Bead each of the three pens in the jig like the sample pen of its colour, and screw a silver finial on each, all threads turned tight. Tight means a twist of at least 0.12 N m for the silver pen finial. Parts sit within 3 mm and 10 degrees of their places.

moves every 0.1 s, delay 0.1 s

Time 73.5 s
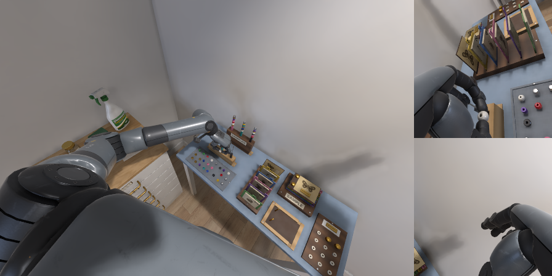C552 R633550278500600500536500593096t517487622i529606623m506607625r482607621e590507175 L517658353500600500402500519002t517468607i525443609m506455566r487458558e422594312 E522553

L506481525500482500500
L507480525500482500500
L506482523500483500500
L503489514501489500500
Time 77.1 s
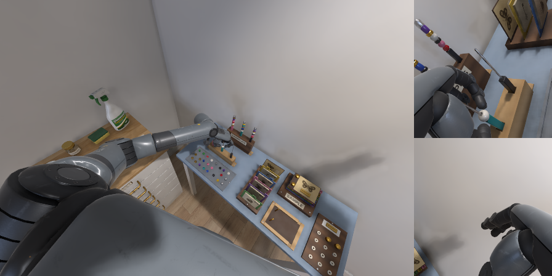C552 R633550278500600500536500593096t517487622i529606623m506607625r482607621e590507175 L521671365500600500401500486011t517473607i526436609m506456570r487459562e429600310 E522553

L500497500m500500504r500501504
L499480500500496500500r500501503
L499462499500492500500
L497458493500491500500m500500501
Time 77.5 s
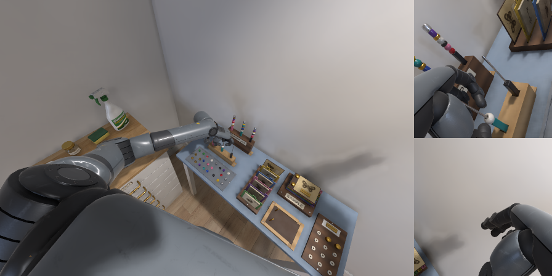C552 R633550278500600500536500593096t517487622i529606623m506607625r482607621e590507175 L520663364500600500402500480011t517473607i526435609m506456574r487460566e425598310 E522553

L493466484499491500500
L489487473500490500500
L486509464500490500500
L485520460499491500500
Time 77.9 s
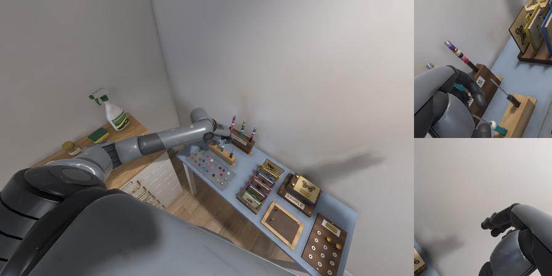C552 R633550278500600500536500593096t517487622i529606623m506607625r482607621e590507175 L516656354500600500406500466011t517473607i526435609m506456575r487460566e416600302 E522553

L484522460500491500500
L484522460500491500500
L485524462500491500500
L488531470500491500500
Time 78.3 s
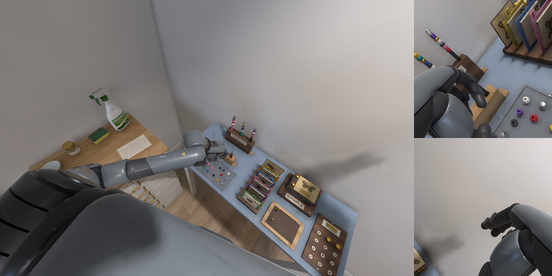C552 R633550278500600500536500593096t517487622i529606623m506607625r482607621e591507175 L509666337500600500412500453011t517473607i526435609m506456575r487460566e409606285 E522553

L492539479500491500500
L496545489500491501500
L499544496500491500500
L500528499
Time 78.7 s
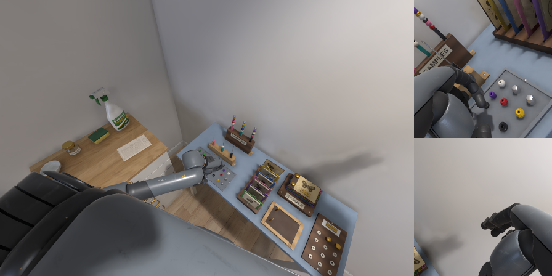C552 R633550278500600500536500593096t517487622i529606623m506607625r482607621e590507175 L507683331500600500419500441011t517473607i526435609m506456575r487460566e413614273 E522553

L499509500500498500500
L500500501
hold
L500501500
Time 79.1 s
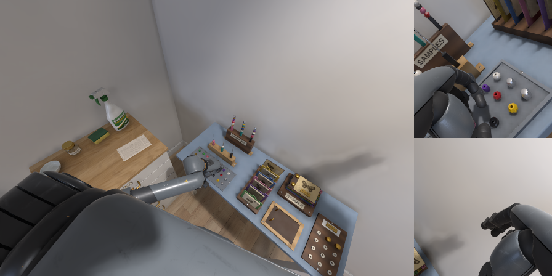C552 R633550278500600500536500593096t517487622i529606623m506607625r482607621e590507175 L507686331500600500420500440011t517473607i526435609m506456575r487460566e414615272 E522553

L501505501
L502510502
L501512502
L500511500
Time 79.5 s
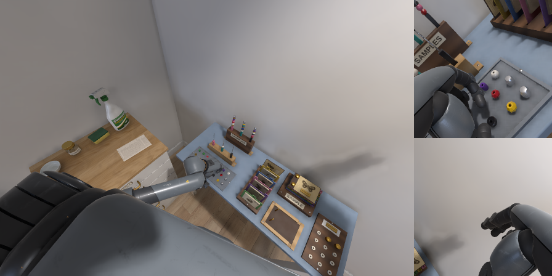C552 R633550278500600500536500593096t517487622i529606623m506607625r482607621e590507175 L508690332500600500420500440011t517473607i526435609m506456575r487460566e416615272 E522553

L499509500
L499507500
hold
hold
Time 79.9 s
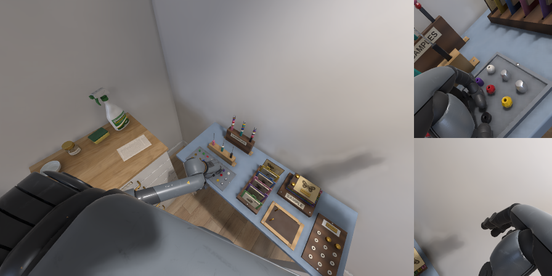C552 R633550278500600500536500593096t517487622i529606623m506607625r482607621e590507175 L507692332500600500420500440011t517473607i526435609m506456575r487460566e417616271 E522553

hold
Lt500495500i500505500
hold
Li500505500
Li500505500
Li500505500
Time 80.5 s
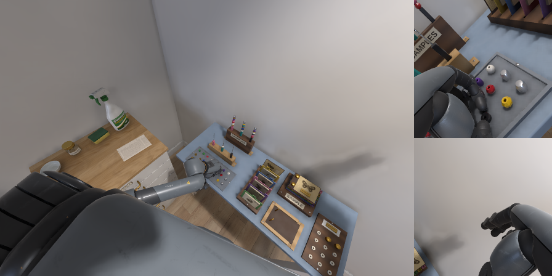C552 R633550278500600500536500593096t517487622i529606623m506607625r482607621e590507175 L507692332500600500420500440004t518468607i525440609m506456575r487460566e417616271 E522553

Lt500499500i500505500
Lt500497500i500505500
Lt500499499i500501499
Lt501497498i500503497m500500498r500500498
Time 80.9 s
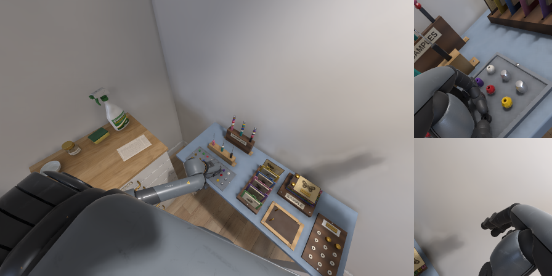C552 R633550278500600500536500593096t517487622i529606623m506607625r482607621e590507175 L507692332500600500420500440002t517468608i525444610m506456575r487460566e417616271 E522553

L500501500t501496498m500500497r500500497
L500498500500501500500t501495498i500505498m500500497r500500497
L500493500500502500500m500500497r500500497
L501479501500505500500m500500497r500500497
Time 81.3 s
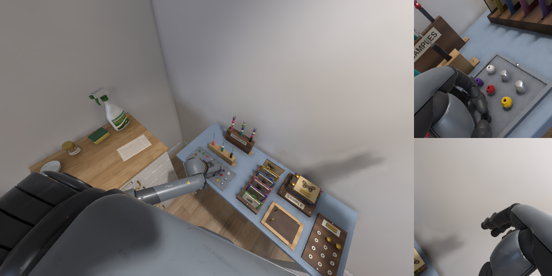C552 R633550278500600500536500593096t517487622i529606623m506607625r482607621e590507175 L507692332500600500419500441002t517468608i525444609m506456572r487460563e416615272 E522553

L501461503500509500500m500500497r500500497
L503451508500512500500
L506450516500513500500m500500497r500499498
L510454526499513500500
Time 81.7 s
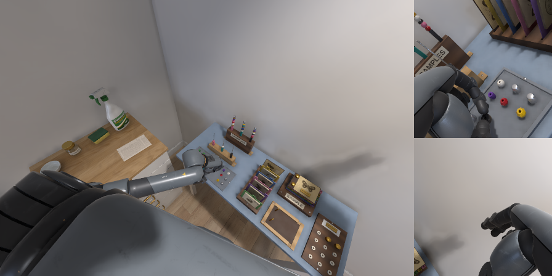C552 R633550278500600500536500593096t517487622i529606623m506607625r482607621e591507175 L508675334500600501412501453002t517468608i525444610m506456568r487460560e409607284 E522553

L514461535499512501500
L516466541500512500500m500499498r500499499
L516470544500513500500
L516471544500513500500
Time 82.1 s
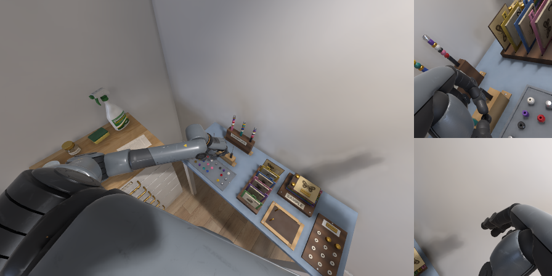C552 R633550278500600500536500593096t517487622i529606623m506607625r482607621e590507175 L514659349500600500405500470002t517468608i525444610m506456565r487458558e414597304 E522553

L516470544500512500500
L512477533499509500500
L506488516499505500500
hold
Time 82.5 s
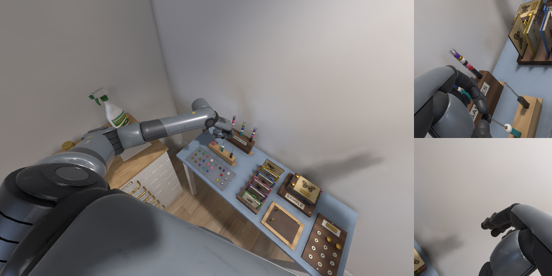C552 R633550278500600500536500593096t517487622i529606623m506607625r482607621e590507175 L520648365499600500401499486002t517468608i525444610m506455565r487458558e423590315 E522553

hold
hold
hold
hold
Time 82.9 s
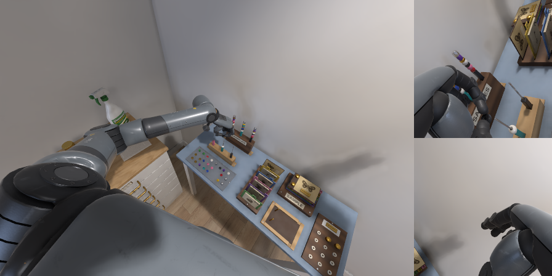C552 R633550278500600500536500593096t517487622i529606623m506607625r482607621e591507175 L520648366500600500401500486002t517468608i525444610m506455565r487458558e423590315 E522553

L500502500
hold
hold
hold
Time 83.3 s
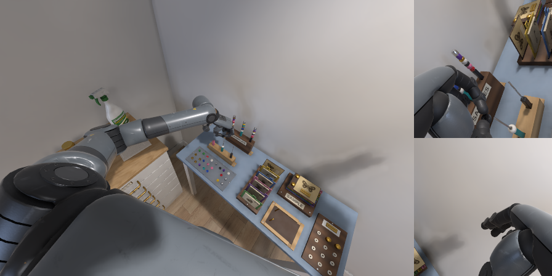C552 R633550278500600500536500593096t517487622i529606623m506607625r482607621e590507175 L520649366500600500401499486002t517468608i525444610m506455565r487458558e423590315 E522553

L500504496
L501508493
L502508496
L503506500
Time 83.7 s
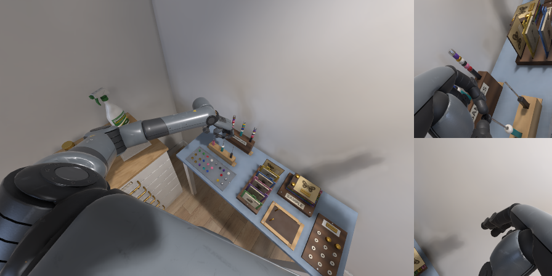C552 R633550278500600500536500593096t517487622i529606623m506607625r482607621e590507175 L520651364500600500401500486002t517468608i525444610m506455565r487458558e423591314 E522553

L503505502
L503505503
L502507502
L499510500
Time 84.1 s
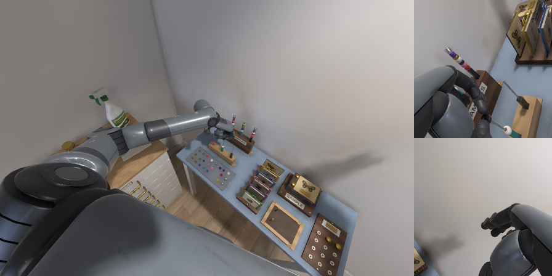C552 R633550278500600500536500593096t517487622i529606623m506607625r482607621e590507175 L522653365500600500401500486002t517468608i525444610m506455565r487458558e425592315 E522553

L498515499
L498520499
L498523500
L499522500
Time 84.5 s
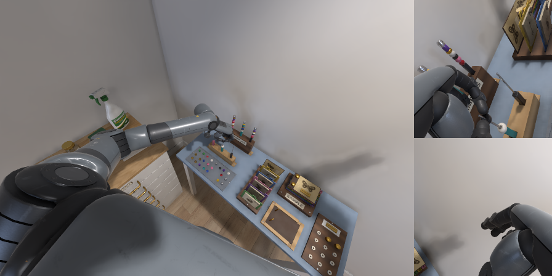C552 R633550278500600500536500593096t517487622i529606623m506607625r482607621e590507175 L521660365500600500401499486002t517468608i525444610m506455565r487458558e426595313 E522553

L499517500
L500511500
L500505500
hold
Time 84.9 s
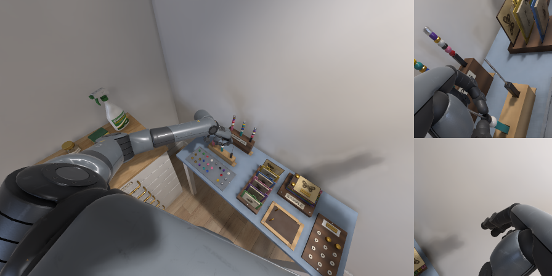C552 R633550278500600500536500593096t517487622i529606623m506607625r482607621e590507175 L521667365500600499401500486002t517468608i525444610m506455565r487458558e427597312 E522553

hold
hold
hold
L500499500
hold
L500499500
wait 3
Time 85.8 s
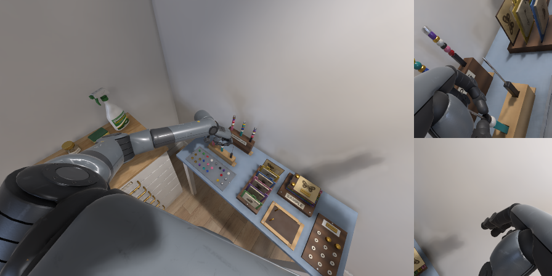C552 R633550278500600500536500593096t517487622i529606623m506607625r482607621e590507175 L521667365500600500401500486002t517468608i525444610m506455565r487458558e427596312 E522553

Lt501498499i500502498
Lt500501500i500501500
Li500499500
Lt500502500i500498500
Lt500503500i501494500m500500502r500500501
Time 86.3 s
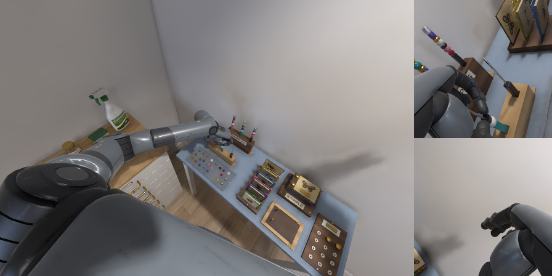C552 R633550278500600500536500593096t517487622i529606623m506607625r482607621e590507175 L521667365500600500401500486003t517469608i525444609m506455565r487458558e427596312 E522553

Lt500506500i501491500m500501505r500501505
Lt500503500m500500506r500501505
Lt500501500m500500506r500501505
Lt500499500m500500505r500501504
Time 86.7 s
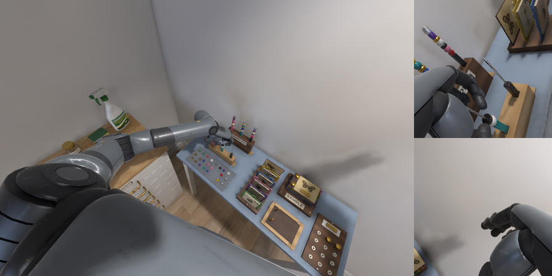C552 R633550278500600500536500593096t517487622i529606623m506607625r482607621e590507175 L521667365500600500401500486012t517474608i526435609m506456570r487459563e427596312 E522553

hold
L500488500
L500467500m500500501
L493459497500498500500
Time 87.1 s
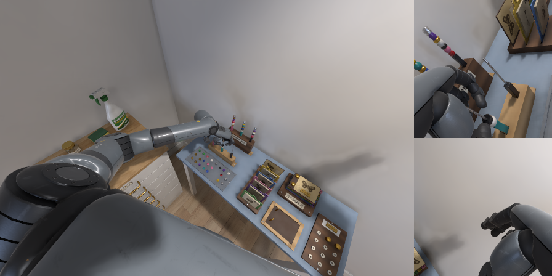C552 R633550278500600500536500593096t517487622i529606623m506607625r482607621e590507175 L521663365500600500401500486011t517473608i526435609m506456574r487460566e425595313 E522553

L481466490500496500500
L470488485500493500500
L465513484500490499500
L464531483500488500500
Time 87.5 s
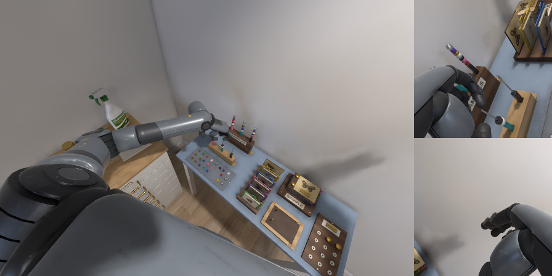C552 R633550278500600500536500593096t517487622i529606623m506607625r482607621e590507175 L512653360500600500402500478011t517473608i526435609m506456575r487460566e412592307 E522553

L465536483500487500500
L468538484499487500500
L471541486500487500500
L480544494500490500500
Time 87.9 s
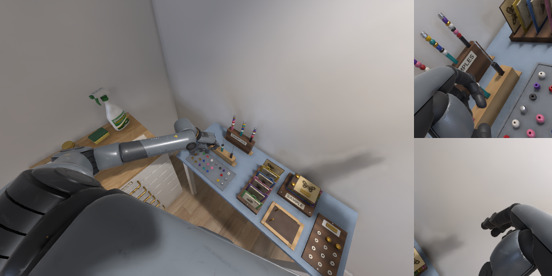C552 R633550278500600500536500593096t517487622i529606623m506607625r482607621e591507175 L497669353500600500409500460011t517473608i526435609m506456575r487460566e404597293 E522553

L492547503500495500500
L500538507
L501519504
hold
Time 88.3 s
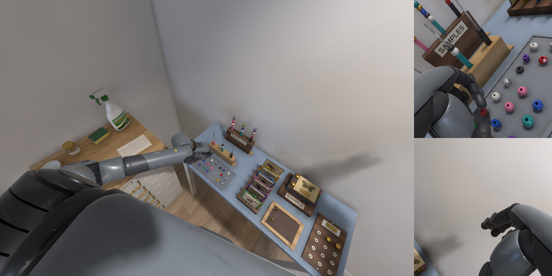C552 R633550278500600500536500593096t517487622i529606623m506607625r482607621e590507175 L494686354500600500412500453011t517473608i526435609m506456575r487460566e409603291 E522553

hold
hold
hold
L501506500
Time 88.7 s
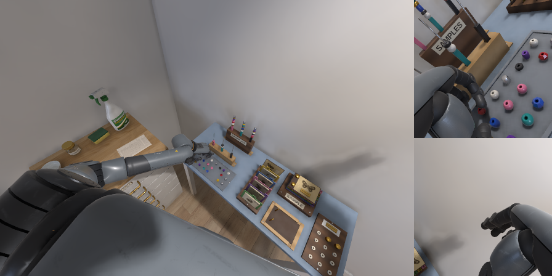C552 R633550278500600500536500593096t517487622i529606623m506607625r482607621e591507175 L494686354500600500412500453011t517473608i526435609m506456575r487460566e409603292 E522553

L501512499
L501515499
L500515499
L500511500
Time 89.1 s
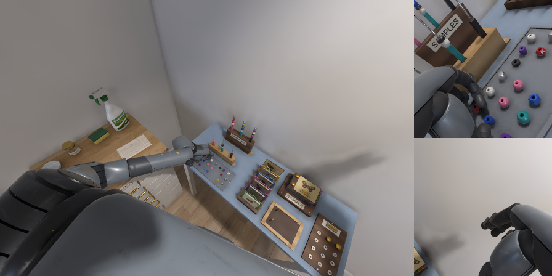C552 R633550278500600500536500593096t517487622i529606623m506607625r482607621e590507175 L494691353500600500412500453011t517473608i526435609m506456575r487460566e411605291 E522553

L500507500500499500500
hold
hold
L499501500t500497500i500503500
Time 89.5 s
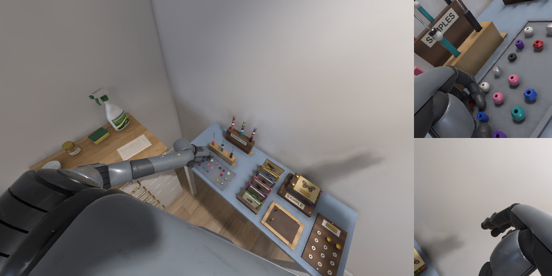C552 R633550278500600500536500593096t517487622i529606623m506607625r482607621e590507175 L494693354500600500412500453011t517473607i526435609m506456575r487460566e412606291 E522553

Lt500495500i500505500
hold
Li500505500
Li500505500
Lt500499500i500505500
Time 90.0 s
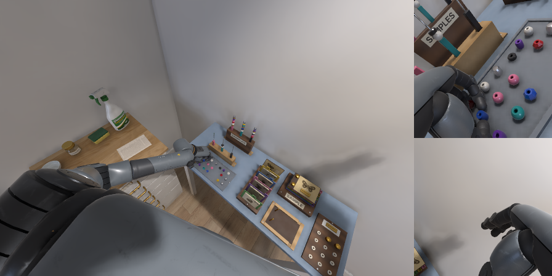C552 R633550278500600500536500593096t517487622i529606623m506607625r482607621e590507175 L494693354500600500412500453003t517468607i525441609m506456575r487460566e412606291 E522553

Lt500502500i500501500
Lt500499499i500501499m500500499
L500500500t501498498i500502498m500500497r500500497
L500496500500501500500
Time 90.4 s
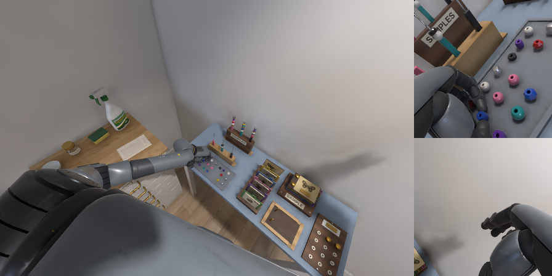C552 R633550278500600500536500593096t517487622i529606623m506607625r482607621e590507175 L494693354500600500412500453002t517468607i525443608m506456574r487460566e412606291 E522553

L500488500500502500500t501496499i500503499m500500497r500500497
L501470501500505500500t500497500m500500497r500500497
L503454501500508500500m500500497r500500497
L507448503500509500500t500497500i500504499m500500497r500500497
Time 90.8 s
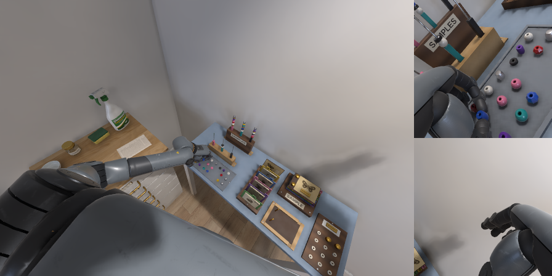C552 R633550278500600500536500593096t517487622i529606623m506607625r482607621e590507175 L494684354500600500410500457001t517467607i525444608m506456570r487460562e407600294 E522553

L513449505500509500500m500500497r500499498
L521452510500509500500t501496499m500500497
L528456513499509500500
L534460515499509500500r500499499
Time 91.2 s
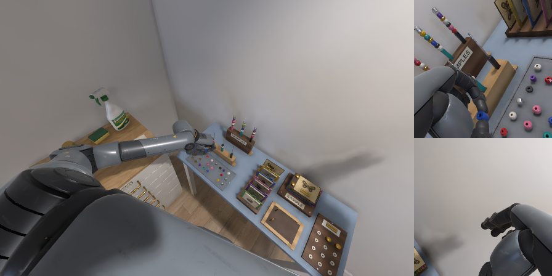C552 R633550278500600500536500593096t517487622i529606623m506607625r482607621e591507175 L501663357500600501405500470001t517467607i525444609m506456566r487459559e408591304 E522553

L537465516500509500500
L538473517500509500500
L535481517500508500500
L522490510500505499500
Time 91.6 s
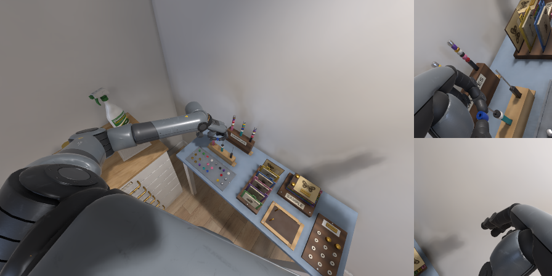C552 R633550278500600500536500593096t517487622i529606623m506607625r482607621e590507175 L517650364500600500401500483001t517467607i525444609m506456566r487458558e420589315 E522553

L508497503
L500500500500500500500
hold
hold
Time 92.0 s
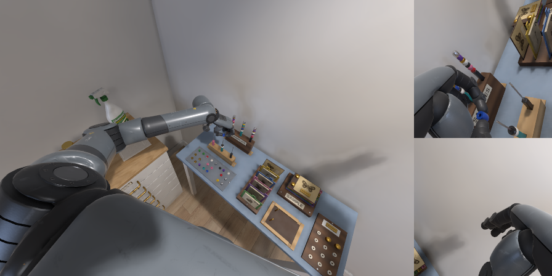C552 R633550278500600500536500593096t517487622i529606623m506607625r482607621e590507175 L520648366500600500401500486001t517467607i525444609m506456566r487458558e422589316 E522553

hold
L500500500
L499504497
L497510493
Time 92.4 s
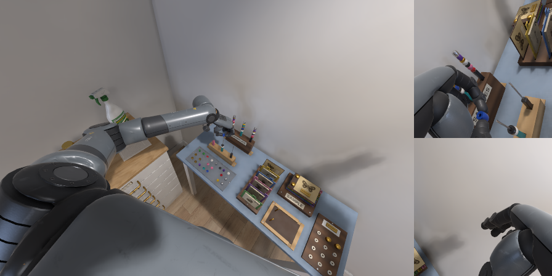C552 R633550278500600500536500593096t517487622i529606623m506607625r482607621e590507175 L520648366500600500401500486001t517467607i525444609m506456566r487458558e422589316 E522553

L497512493
L500509497
L502506502
L503505503
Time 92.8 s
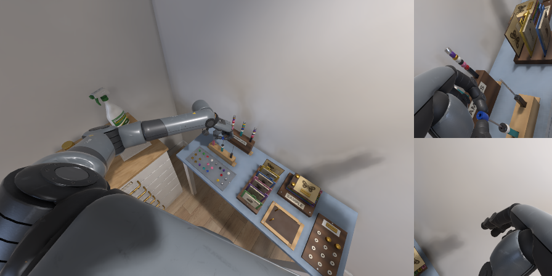C552 R633550278500600500536500593096t517487622i529606623m506607625r482607621e591507175 L520653364500600500401500486001t517467607i525444609m506456566r487458558e422591315 E522553

L502506503
L501507501e502499501
L500515500
L499528500
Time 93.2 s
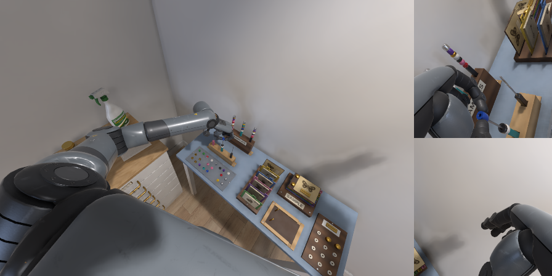C552 R633551278500600500536500593096t517487622i529606623m506607625r482607621e590507175 L520656365500600500401500486001t517467607i525444609m506456566r487458558e424591315 E522553

L500530499
L500519500
L500508500
hold
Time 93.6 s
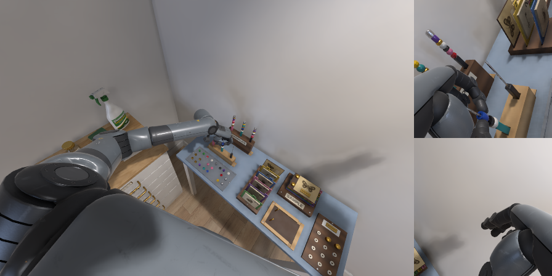C552 R633551278500600500536500593096t517487622i529606623m506607625r482607621e590507175 L520666364500600500401500486001t517467607i525444609m506456566r487458558e426595313 E522553

hold
L500500500
hold
hold
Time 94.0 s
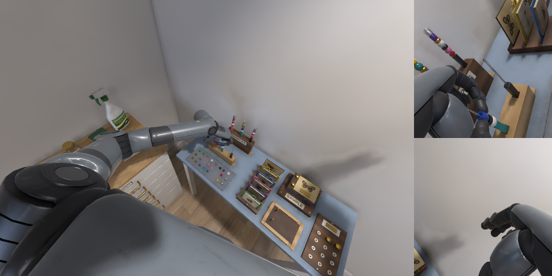C552 R633550278500600500536500593096t517487622i529606623m506607625r482607621e591507175 L520666365500600500401500486001t517467607i525444609m506456566r487458558e427595314 E522553

Lt501498499i500502499
Lt500501500i500501500
Li500499500
Lt500502500i500498500
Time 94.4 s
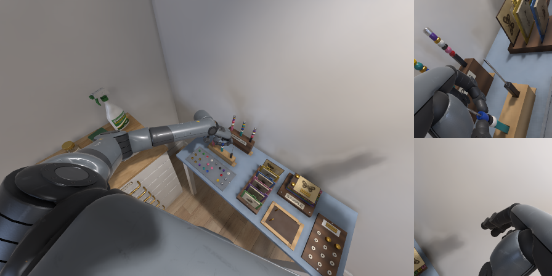C552 R633551278500600500536500593096t517487622i529606623m506607625r482607621e590507175 L520666364500600500401500486002t517468608i525444609m506456566r487458558e426595313 E522553

Lt500502500i500497500
Lt500503500i500497500
Lt501505500i501493500m500500503r500501503
Lt501503500m500500506r500501505
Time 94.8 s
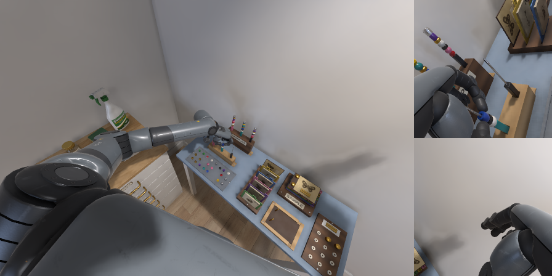C552 R633551278500600500536500593096t517487622i529606623m506607625r482607621e590507175 L520666364500600500401500486007t517471607i525440609m506456566r487458558e426595313 E522553

Lt500501500m500500506r500501506
Lm500500505r500501505
L500488500500499500500m500500503r500500503
L500466500500498500500m500500502
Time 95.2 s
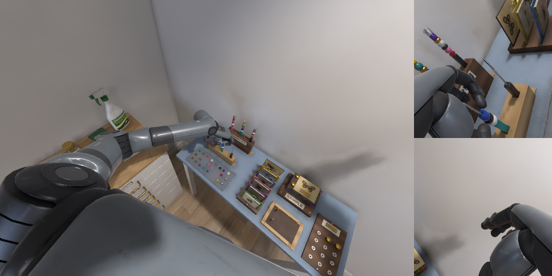C552 R633551278500600500536500593096t517487622i529606623m506607625r482607621e590507175 L520666364500600500401500486011t517473607i526435609m506456573r487460565e426594314 E522553

L495455499500498500500r500500501
L486458497500497500500m500500501
L475478496500497500500
L465507496499497500500
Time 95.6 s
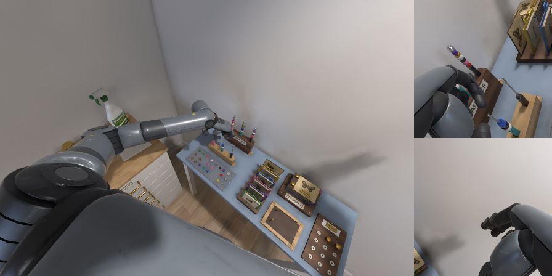C552 R633551278500600500536500593096t517487622i529606623m506607625r482607621e590507175 L516649364500600501402500482011t517473607i526435609m506456575r487460567e416588313 E522553

L459526495499497500500
L456532495500498500500
L457532494500498500500
L457532494500497500500
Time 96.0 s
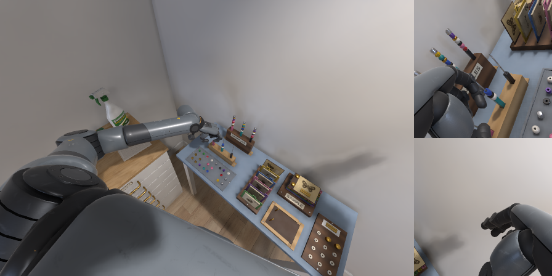C552 R633551278500600500536500593096t517487622i529606623m506607625r482607621e591507175 L499659362500600500402500478011t517473607i526435609m506456575r487460567e406588305 E522553

L458532494500497500500
L459533494500497500500
L466538496500497500500
L478545498500497501500
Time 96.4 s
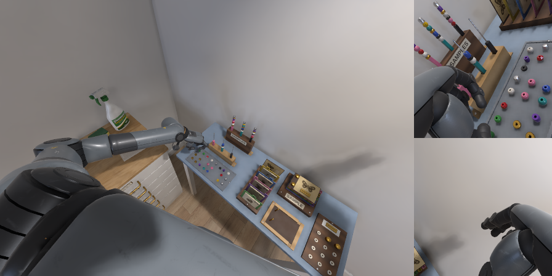C552 R633551278500600500536500593096t517487622i529606623m506607625r482607621e590507175 L481674359500600500404501474011t517473607i526435609m506456575r487460567e400588298 E522553

L490538499
L497519499500499500500
hold
hold
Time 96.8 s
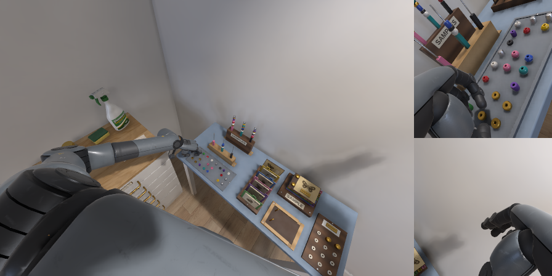C552 R633551278500600500536500593096t517487622i529606623m506607625r482607621e590507175 L477686358500600500404500471011t517473607i526435609m506456575r487460567e402592297 E522553

hold
hold
L500506500
L501512500
